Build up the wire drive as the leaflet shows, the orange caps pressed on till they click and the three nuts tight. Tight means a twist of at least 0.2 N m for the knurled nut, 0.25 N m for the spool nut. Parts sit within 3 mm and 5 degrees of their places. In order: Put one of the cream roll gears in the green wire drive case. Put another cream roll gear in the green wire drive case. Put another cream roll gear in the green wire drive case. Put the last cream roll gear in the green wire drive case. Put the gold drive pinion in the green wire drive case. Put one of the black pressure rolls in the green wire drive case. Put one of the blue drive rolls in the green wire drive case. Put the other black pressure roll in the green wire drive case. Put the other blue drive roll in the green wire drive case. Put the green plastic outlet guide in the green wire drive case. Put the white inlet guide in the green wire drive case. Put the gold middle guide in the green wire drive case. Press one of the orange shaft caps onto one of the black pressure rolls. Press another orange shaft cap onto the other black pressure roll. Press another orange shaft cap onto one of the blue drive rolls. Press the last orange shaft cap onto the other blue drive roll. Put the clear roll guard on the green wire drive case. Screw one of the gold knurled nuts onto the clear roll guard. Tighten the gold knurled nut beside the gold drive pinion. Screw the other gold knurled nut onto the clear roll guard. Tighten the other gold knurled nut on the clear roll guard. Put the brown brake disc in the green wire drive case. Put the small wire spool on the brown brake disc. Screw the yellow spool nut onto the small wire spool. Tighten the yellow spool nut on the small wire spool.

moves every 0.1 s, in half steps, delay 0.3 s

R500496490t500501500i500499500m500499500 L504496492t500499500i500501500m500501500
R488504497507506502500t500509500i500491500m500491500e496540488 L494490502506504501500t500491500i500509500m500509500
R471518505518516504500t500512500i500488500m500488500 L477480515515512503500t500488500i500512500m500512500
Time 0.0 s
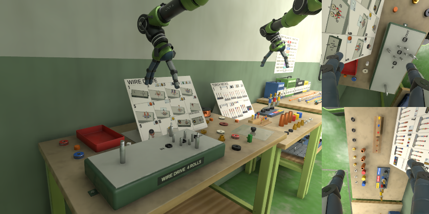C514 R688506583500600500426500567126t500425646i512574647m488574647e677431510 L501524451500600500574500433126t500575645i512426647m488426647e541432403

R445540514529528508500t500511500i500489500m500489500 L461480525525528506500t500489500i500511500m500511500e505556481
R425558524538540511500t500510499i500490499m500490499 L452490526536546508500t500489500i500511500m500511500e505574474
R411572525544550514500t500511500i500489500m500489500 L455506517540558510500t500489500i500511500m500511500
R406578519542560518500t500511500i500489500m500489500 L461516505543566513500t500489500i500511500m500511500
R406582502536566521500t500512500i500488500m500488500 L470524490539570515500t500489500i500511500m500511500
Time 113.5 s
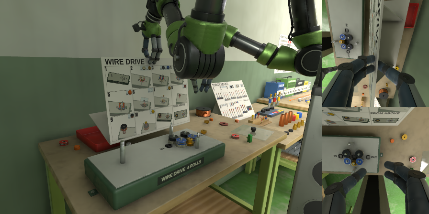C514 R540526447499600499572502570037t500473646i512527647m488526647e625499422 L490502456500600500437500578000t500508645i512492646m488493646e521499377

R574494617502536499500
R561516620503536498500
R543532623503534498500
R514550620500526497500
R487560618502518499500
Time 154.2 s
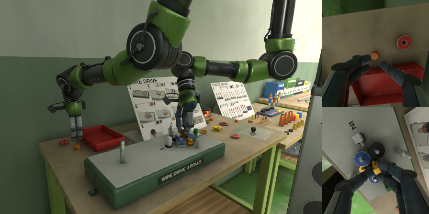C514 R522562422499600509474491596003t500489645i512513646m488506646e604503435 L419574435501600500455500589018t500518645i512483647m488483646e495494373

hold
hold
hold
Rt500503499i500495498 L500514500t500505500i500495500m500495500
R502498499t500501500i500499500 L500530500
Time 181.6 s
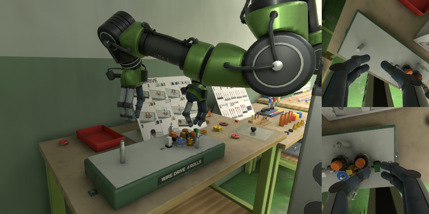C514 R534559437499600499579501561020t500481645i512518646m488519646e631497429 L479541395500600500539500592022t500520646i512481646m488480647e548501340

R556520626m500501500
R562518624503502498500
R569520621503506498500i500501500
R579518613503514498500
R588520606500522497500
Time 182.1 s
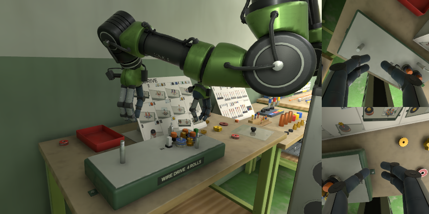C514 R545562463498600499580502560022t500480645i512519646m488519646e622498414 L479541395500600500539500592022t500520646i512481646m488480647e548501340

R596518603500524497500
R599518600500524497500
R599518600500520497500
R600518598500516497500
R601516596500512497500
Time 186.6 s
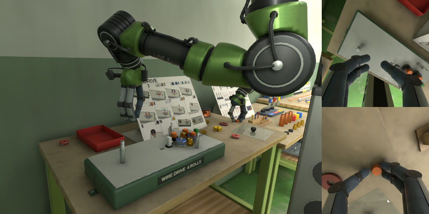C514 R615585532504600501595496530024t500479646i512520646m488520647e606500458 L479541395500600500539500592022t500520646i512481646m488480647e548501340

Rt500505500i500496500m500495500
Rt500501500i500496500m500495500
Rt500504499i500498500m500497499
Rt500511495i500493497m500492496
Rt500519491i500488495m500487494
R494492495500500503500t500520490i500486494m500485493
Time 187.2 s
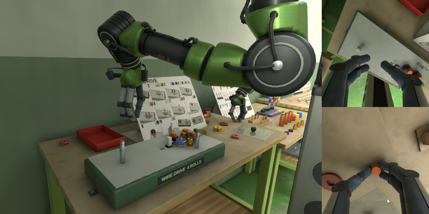C514 R615584532504600501595496530015t500484646i512516647m488514647e606500458 L479541395500600500539500592022t500520646i512481646m488480647e548501340

R479478486499500506500i500485494
R457462470498498507500t500518492m500485494
R431450452499498506500t500515494i500487495m500487495
R410444438t500512496i500489496m500489496
R399442426501498502500t500514494i500488495m500488495
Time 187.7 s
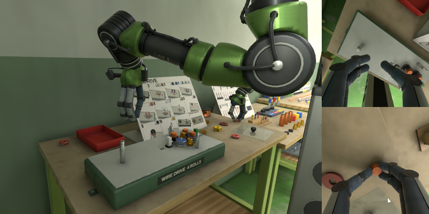C514 R614583531502600501595498530011t500486644i512515646m488513646e605500457 L479541395500600500539500592022t500520646i512481646m488480647e548501340

R395442422500498500500t500516493i500486494m500486494
R394444420500496500500t500518492i500485494m500485494
R396448416498494501500
R398452412500492503500
R401456407500490503500
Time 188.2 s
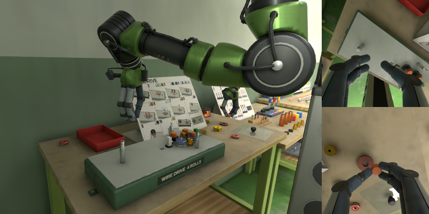C514 R596573520501600501595499531011t500486645i512515646m488513646e599503441 L479541395500600500539500592022t500520646i512481646m488480647e548501340

R403460403500486503500
R405466399498482501500
R407470398498480501500
R407474398498476501500
R407476398500474503500
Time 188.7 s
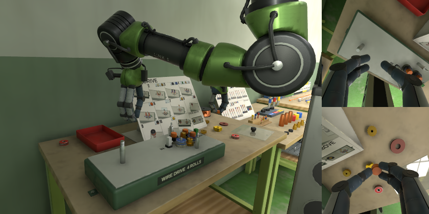C514 R575563502501600501593499537011t500486645i512515646m488513646e600502422 L479541395500600500539500592022t500520646i512481646m488480647e548501340

R407480395500470503500
R409484391500468503500
R412488388498468501500
R417492385498466501500
R422494381498466501500
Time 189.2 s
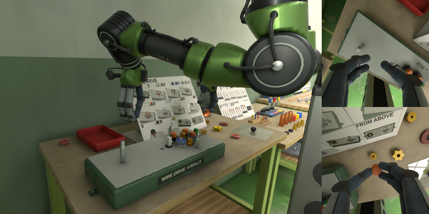C514 R555557481501600501585499552011t500486645i512515646m488513646e610500414 L479541395500600500539500592022t500520646i512481646m488480647e548501340

R427496377498464501500
R434498374498464501500
R442500371497464502500
R445504368498464501500
R447508367500464500500
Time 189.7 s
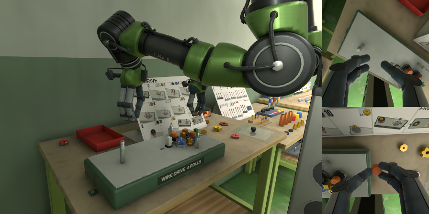C514 R537555457501600501570498571011t500486645i512515646m488513646e620500420 L479541395500600500539500592022t500520646i512481646m488480647e548501340

R448512369504466499500
R450518372506468498500i500484493
R454520387506472498500
R464522409506478498500
R476518438504484499500
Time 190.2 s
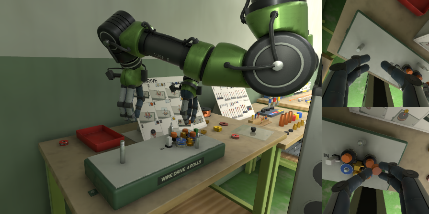C514 R525556431502600503550497587011t500486645i512515646m488513646e619501432 L479541395500600500539500592022t500520646i512481646m488480647e548501340

R488512464502492499500
hold
Rt500512496i500488496m500489496
Rt500511496i500489496m500490496
hold
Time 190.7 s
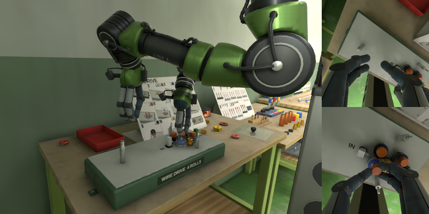C514 R518560413503600507536492593011t500486645i512515646m488513646e609503436 L479541395500600500539500592022t500520646i512481646m488480647e548501340

Rt500512495
hold
R501500502
hold
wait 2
R503500500t500514495i500488495m500489496
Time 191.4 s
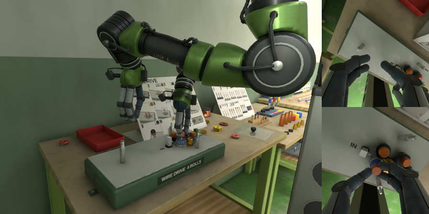C514 R518560413503600507536493593012t500485645i512515646m488513646e608503436 L479541395500600500539500592022t500520646i512481646m488480647e548501340

R504502502501500502500t500515494i500487494m500488495
R504504502
R504508502
R503512500
R503514500
R502514499
R500514500
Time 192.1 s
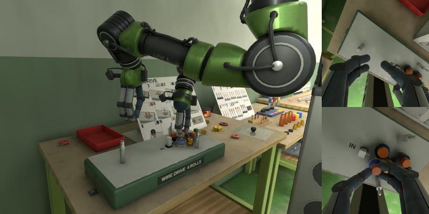C514 R518561414502600507536492593011t500486645i512515646m488513646e609503436 L479541395500600500539500592022t500520646i512481646m488480647e548501340

R500514500
R501514502i500487495
R503512500i500486495m500487495
R503508500t500518492i500485494m500485494
R503506500t500520491i500483493m500484493
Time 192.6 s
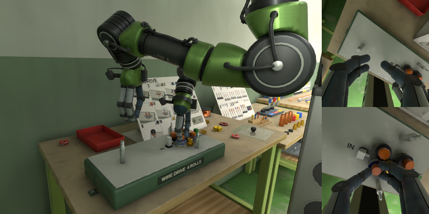C514 R518564413502600507536492593011t500486645i512515645m488513646e609503436 L479541395500600500539500592022t500520646i512481646m488480647e548501340

R501504502t500521490i500481492m500482492
hold
hold
R501502502t500514494i500488495m500488495
R501500502t500503499i500497499m500497499
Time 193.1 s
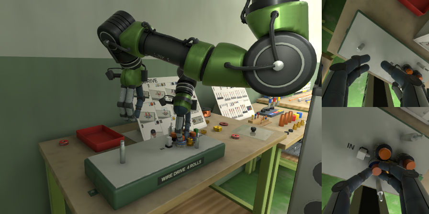C514 R518564413502600507536493593011t500486644i512515646m488513646e609503436 L479541395500600500539500592022t500520646i512481646m488480647e548501340

R501498502t500499500i500501500m500501500
R501494502498500501500t500498500i500502500m500502500
R505480506492502503500t500498500i500503500m500503500
R507466515486506505500
R518454544488518504500i500501500
R530454573492532503500t500499500m500502500
R540458598497544502500t500498500m500503500
R546464610500548500500i500501500
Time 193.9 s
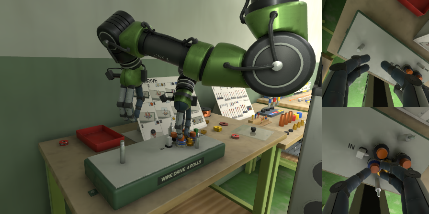C514 R519561415501600503538497592018t500483645i512518646m488516646e610503436 L479541395500600500539500592022t500520646i512481646m488480647e548501340

R550474618500550500500t500498500
R551480622502550499500
R552488624502550499500
R551490627502550499500
R553494623502550499500
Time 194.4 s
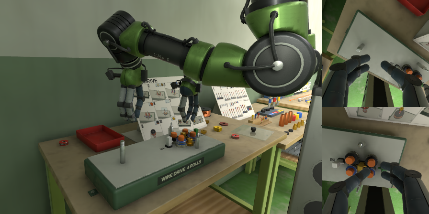C514 R527553436499600499564501576022t500480645i512519646m488519646e621500431 L479541395500600500539500592022t500520646i512481646m488480647e548501340

R552494621503550500500
R554496617504550499500
R556498616503550498500
R558500612502552499500
R561502610502552499500
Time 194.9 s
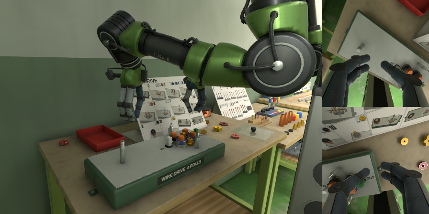C514 R537551461499600499587501549022t500480645i512519646m488519646e622499418 L479541395500600500539500592022t500520646i512481646m488480647e548501340

R563504603502550499500
R565506599502550499500
R570510592502550499500
R574512584502550499500
R581516574502550499500
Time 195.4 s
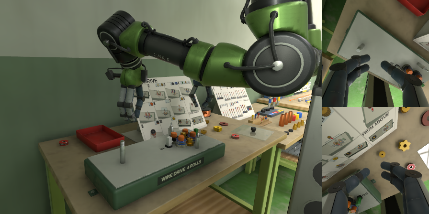C514 R550551484499600499599501515022t500480645i512519646m488519646e613500413 L479541395500600500539500592022t500520646i512481646m488480647e548501340

R589518563502550499500
R596522547500552497500
R601526534500552497500
R603528520500550497500
R602528508502550499500
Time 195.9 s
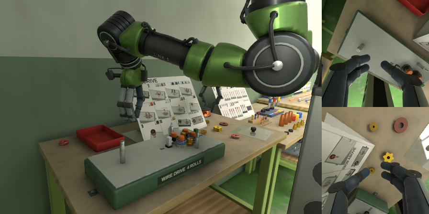C514 R566554500499600500598501479022t500480645i512519646m488519646e605500413 L479541395500600500539500592022t500520646i512481646m488480647e548501340

R595528496502550499500
R589528488500550497500
R585530480500550497500
R585530473500550497500
R585530470502550499500
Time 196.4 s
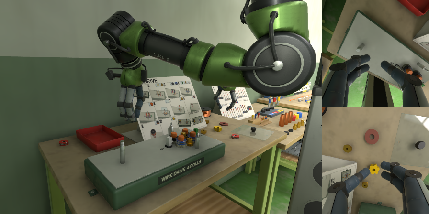C514 R586560503499600500584501446022t500480645i512519646m488519646e598499408 L479541395500600500539500592022t500520646i512481646m488480647e548501340

R584530469500550497500
R580528469500550497500
R574526471499550498500
R568524473499548498500
R565522476499546498500
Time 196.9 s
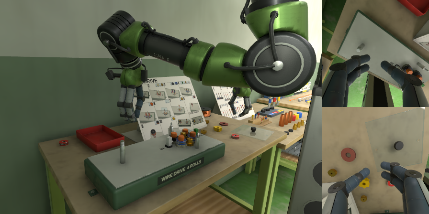C514 R604566497499600500560501420022t500480645i512519646m488519646e589497402 L479541395500600500539500592022t500520646i512481646m488480647e548501340

R555520480500538497500
R543516484502530499500
R527510489
hold
hold
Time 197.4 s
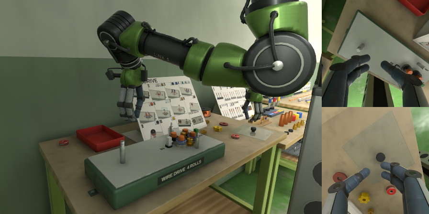C514 R617571492499600500531500405022t500480645i512519646m488519646e580496403 L479541395500600500539500592022t500520646i512481646m488480647e548501340

hold
hold
R502522499499500498500t500496500i500504500m500504500
R504542499
R506554498497502500500m500504500
R506552498
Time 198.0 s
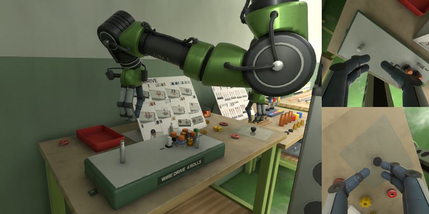C514 R619572491500600501526501403022t500480645i512519646m488519646e578496404 L479541395500600500539500592022t500520646i512481646m488480647e548501340

R504540499
R503530500
hold
hold
hold
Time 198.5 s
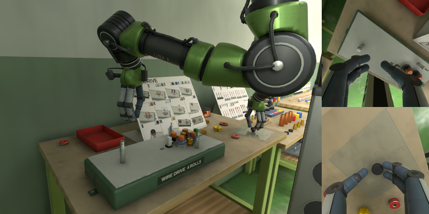C514 R620581491500600499525499403030t500476645i512523646m488523646e580497406 L479541395500600500539500592022t500520646i512481646m488480647e548501340

hold
Rt500504500i500496500m500496500
hold
Rm500496500
Rt500504500i500501500m500495500
Rt500504500m500495500
Rm500500501
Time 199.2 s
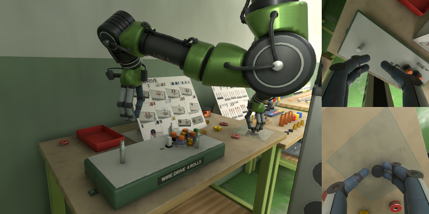C514 R620583491500600499525499403026t500478645i512521646m488521646e580497407 L479541395500600500539500592022t500520646i512481646m488480647e548501340

Rm500501500
Rt500503499i500497500m500496499
Rt500506498i500494499m500493498
Rm500493498
R497494500502496499500t500506498m500493498
R488480501502492499500t500508497i500495499m500492498
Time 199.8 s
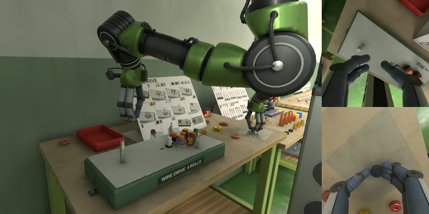C514 R620583491500600499525499403020t500483645i512521646m488519647e580497407 L479541395500600500539500592022t500520646i512481646m488480647e548501340

R475466504503482500500t500509496i500494498m500491497
R460458508501470502500t500510496i500493498
R448452512500462500500t500510496m500490496
R443448514500456500500t500511496i500491497m500489496
R438446514500454500500t500513495i500490497m500488496
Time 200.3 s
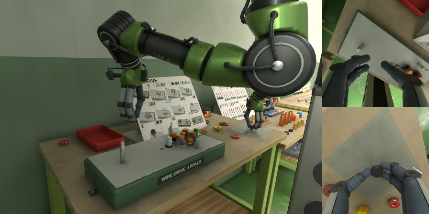C514 R617580492500600500531500405017t500484644i512519646m488518647e580497405 L479541395500600500539500592022t500520646i512481646m488480647e548501340

R438446514500452503500m500487495
R438448514498452501500i500490496
R439450516500452500500
R440450513500452500500
R440450513500452503500
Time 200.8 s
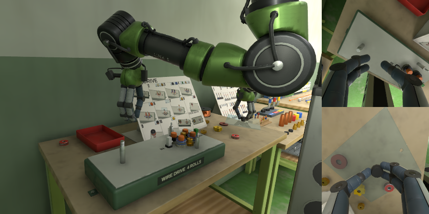C514 R605569495501600500559500420016t500484644i512518646m488517647e585496401 L479541395500600500539500592022t500520646i512481646m488480647e548501340

R440448513500452503500
R438446512500452503500
R434444510498452501500
R433442508498452501500
R431442502500452500500
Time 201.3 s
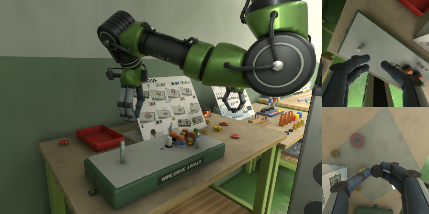C514 R592559498501600500583500445016t500484644i512518646m488517647e593497402 L479541395500600500539500592022t500520646i512481646m488480647e548501340

R430442498500452500500
R429448486498452501500
R432456477498452501500
R436466466500452503500
R440476458500452503500
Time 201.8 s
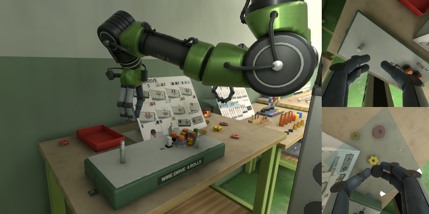C514 R578547499501600501597499476016t500484644i512518646m488517647e600499408 L479541395500600500539500592022t500520646i512481646m488480647e548501340

R442482451498452501500
R445488444498452501500
R447490440500452500500
R447494437498452501500
R447496434498452501500
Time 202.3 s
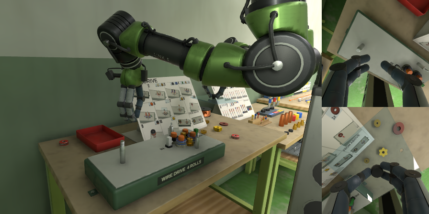C514 R565542492501600500599499511016t500484644i512518646m488517646e605500411 L479541395500600500539500592022t500520646i512481646m488480647e548501340

R449498433498452501500
R450500428498452501500
R449504423498452501500
R451506419498452501500
R453510418498452501500
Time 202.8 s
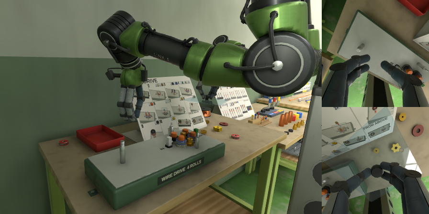C514 R553541479501600501590499544016t500484644i512518646m488517646e611500413 L479541395500600500539500592022t500520646i512481646m488480647e548501340

R457512417498452501500
R457512417498452501500
R458514419498452501500
R457514417498452501500
R457514417498452501500
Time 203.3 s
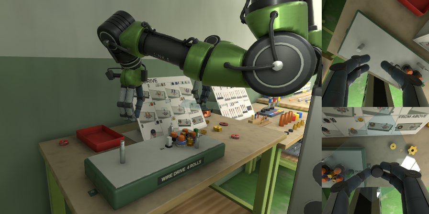C514 R543543462501600501569499572016t500484644i512518646m488517646e618500417 L479541395500600500539500592022t500520646i512481646m488480647e548501340

R458514419498452501500
R458514422498452501500
R459516420498452501500
R461516422500452500500
R461518422500452500500
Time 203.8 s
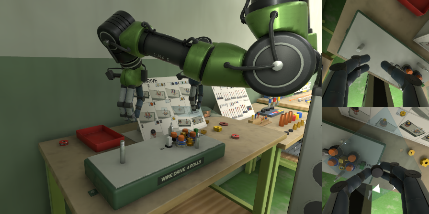C514 R534546445500600501540499591016t500484644i512518646m488517647e619501425 L479541395500600500539500592022t500520646i512481646m488480647e548501340

R463516425500452500500
R465516428500454500500
R473516438500460500500
R477516450500468500500
R486514465500478500500
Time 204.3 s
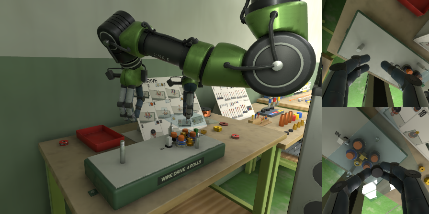C514 R525550430500600502507498600016t500484644i512518646m488517647e612502433 L479541395500600500539500592022t500520646i512481646m488480647e548501340

hold
hold
hold
R502498499
hold
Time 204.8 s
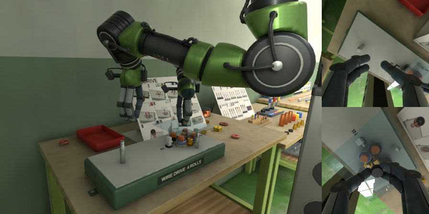C514 R521553421501600502488498599016t500484644i512518646m488517646e605503435 L479541395500600500539500592022t500520646i512481646m488480647e548501340

hold
R501500502503500500500
hold
R503504500503498500500
R503508500i500489496
R503512500
R503514500
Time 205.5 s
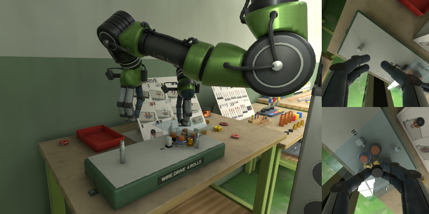C514 R521553422500600503488497599016t500484644i512518646m488517646e605503435 L479541395500600500539500592022t500520646i512481646m488480647e548501340

R502514499
R502514499
R502514499
R502512499
R502510499
